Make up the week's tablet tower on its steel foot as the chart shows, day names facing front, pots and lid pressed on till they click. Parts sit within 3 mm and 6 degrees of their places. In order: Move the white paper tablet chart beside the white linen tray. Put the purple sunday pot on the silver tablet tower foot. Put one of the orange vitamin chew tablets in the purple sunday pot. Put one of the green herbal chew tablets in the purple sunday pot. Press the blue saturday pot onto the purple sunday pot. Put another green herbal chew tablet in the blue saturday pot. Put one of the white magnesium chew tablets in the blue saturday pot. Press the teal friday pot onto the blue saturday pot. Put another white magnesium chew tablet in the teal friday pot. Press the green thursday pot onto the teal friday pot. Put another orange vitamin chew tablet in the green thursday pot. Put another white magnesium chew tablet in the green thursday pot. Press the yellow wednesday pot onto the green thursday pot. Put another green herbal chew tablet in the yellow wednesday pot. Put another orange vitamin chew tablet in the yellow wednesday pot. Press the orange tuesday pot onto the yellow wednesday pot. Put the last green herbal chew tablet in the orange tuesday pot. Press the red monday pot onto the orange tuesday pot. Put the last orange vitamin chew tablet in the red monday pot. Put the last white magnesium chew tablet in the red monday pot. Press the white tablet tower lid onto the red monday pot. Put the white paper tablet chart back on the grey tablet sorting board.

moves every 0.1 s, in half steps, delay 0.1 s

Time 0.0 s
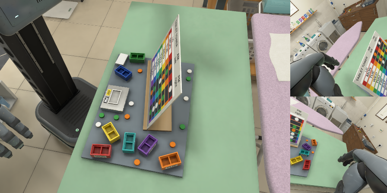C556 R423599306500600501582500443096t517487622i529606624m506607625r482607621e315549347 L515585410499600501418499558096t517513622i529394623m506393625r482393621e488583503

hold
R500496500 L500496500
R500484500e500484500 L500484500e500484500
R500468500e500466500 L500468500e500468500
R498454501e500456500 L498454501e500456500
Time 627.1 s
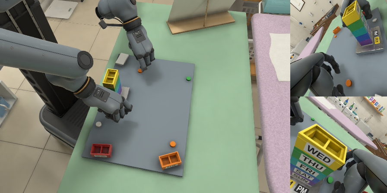C556 R467658343499600496596500471015t517524608i526568609m506544575r487540567e395540321 L488656394508600505453500588015t517476607i526432609m506456575r487459567e468616504

R501544502492500502500e523534503
R501530502494500501500e515524503
R499518498e507516500
R498514501e504512500
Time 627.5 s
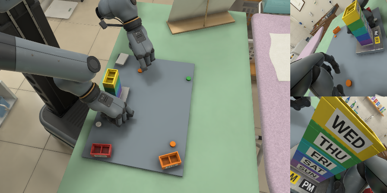C556 R467666343497600491596500471015t517524608i526568609m506544575r487540567e400547322 L488656394508600505453500588015t517476607i526432609m506456575r487459567e468616504

Re505508501
hold
hold
R497494499506500499500
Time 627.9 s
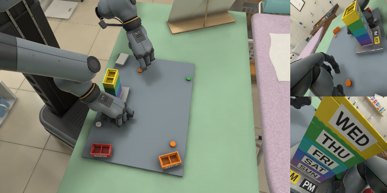C556 R467666343498600491596499471014t517525607i526568608m506544575r487540567e401548323 L488656394508600505453500588015t517476607i526432609m506456575r487459567e468616504

R496476498511500498500
R499452498512500497500
R499436498512500497500
R500444500
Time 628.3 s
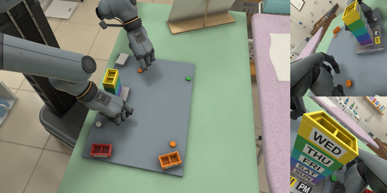C556 R467660343499600498596500471015t517524608i526568609m506544575r487540567e397543321 L488656394508600505453500588015t517476607i526432609m506456575r487459567e468616504

R500462500
R500484500e487492498
Re491502496
hold
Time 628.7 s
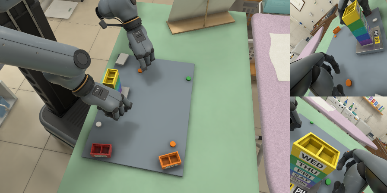C556 R467653343499600500596501471015t517524608i526568609m506544575r487540567e392537321 L488656395508600505453500588015t517476607i526432609m506456575r487459567e468616504

hold
R501516502496500500500
R501534502491500501500
R501548502489500502500
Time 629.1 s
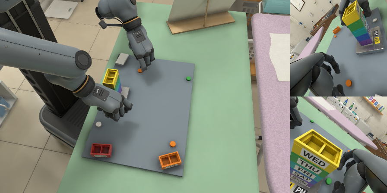C556 R467655343499600498596500471015t517524608i526568609m506544575r487540567e393539321 L488656394508600505453500588015t517476607i526432609m506456575r487459567e468616504

R502554499490500503500
R500544500492500502500
R501528502
R500518500497500499500
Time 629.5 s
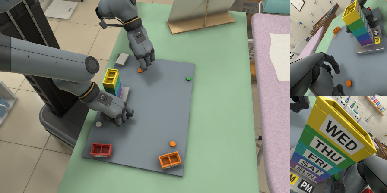C556 R467665343497600492596500471015t517524608i526568609m506544575r487540567e398547322 L489656394508600505453500588015t517476607i526432609m506456575r487459567e468616504

R497514499
R497510499
hold
hold
R497494499504500500500
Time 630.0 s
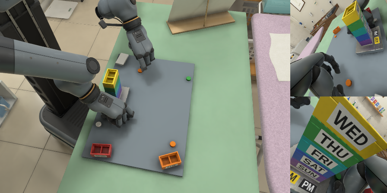C556 R467666343498600491596499471014t517525607i526568608m506544575r487540567e399549322 L488656395508600505453500588015t517476607i526432609m506456575r487459567e468616504

R497476499511500498500
R501452497512500497500
R499438498511500498500e479446503
R498444501506500499500
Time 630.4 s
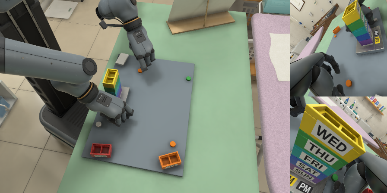C556 R467662342499600497596500471015t517524608i526568609m506544575r487540567e395545321 L489656394508600505453500588015t517476607i526432609m506456575r487459567e468616504

R499462503
R502482499
hold
R500500500
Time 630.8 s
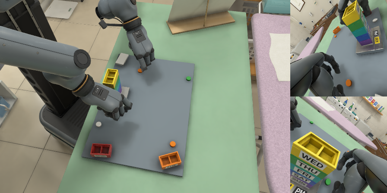C556 R467653343500600500596500471015t517524608i526568609m506544575r487540567e393537321 L488656394508600505453500588015t517476607i526432609m506456575r487459567e468616504

hold
hold
hold
R501518502497500502500
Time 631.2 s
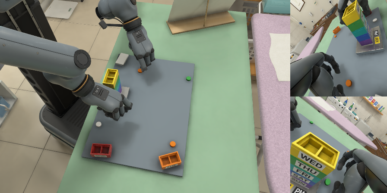C556 R467653343500600500596500471015t517524608i526568609m506544575r487540567e393537322 L488656394508600505453500588015t517476607i526432609m506456575r487459567e468616504

R501536502492500502500
R498550501489500502500
R499552503489500502500
R499544503492500502500
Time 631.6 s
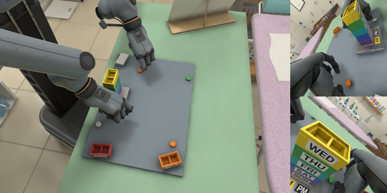C556 R467659343498600495596500471015t517524608i526568609m506544575r487540567e396542322 L488656394508600505453500588015t517476607i526432609m506456575r487459567e468616504

R501528502
R500518500497500499500
R497514499
hold
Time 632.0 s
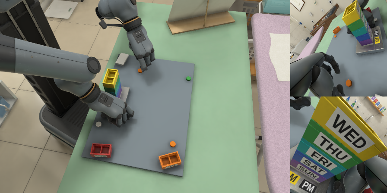C556 R467666343497600491596500471015t517524608i526568609m506544575r487540567e400548322 L488656394508600505453500588015t517476607i526432609m506456575r487459567e468616504

R497510499
hold
hold
R497494499505500501500
R497476499512500500500
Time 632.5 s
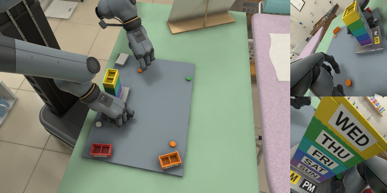C556 R467667343498600491596499471014t517525607i526568608m506544575r487540567e400549322 L488656395508600505453500588015t517476607i526432609m506456575r487459567e468616504

R501452497512500497500
R499436498510500497500
R498444501506500499500
R498464501
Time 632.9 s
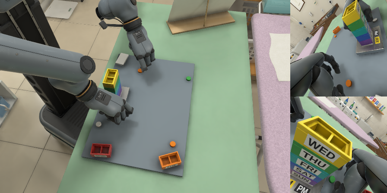C556 R467658343499600499596500471015t517524608i526568609m506544575r487540567e394542321 L488656394508600505453500588015t517476607i526432609m506456575r487459567e468616504

R502482499
hold
hold
hold
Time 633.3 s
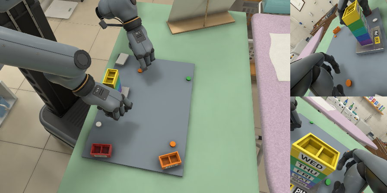C556 R467653343499600500596501471015t517524608i526568609m506544575r487540567e392537321 L488656394508600505453500588015t517476607i526432609m506456575r487459567e468616504

R498516501496500500500e513510502
R499534503491500501500e522524501
R501550502489500502500e529538502
R500554500489500502500
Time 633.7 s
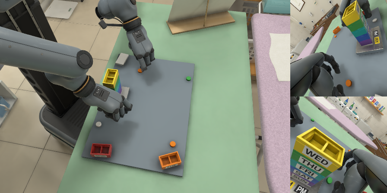C556 R467656343499600497596500471015t517524608i526568609m506544575r487540567e395540322 L488656394508600505453500588015t517476607i526432609m506456575r487459567e468616504

R500544500
R498530501496500500500
R498518501
R500512500
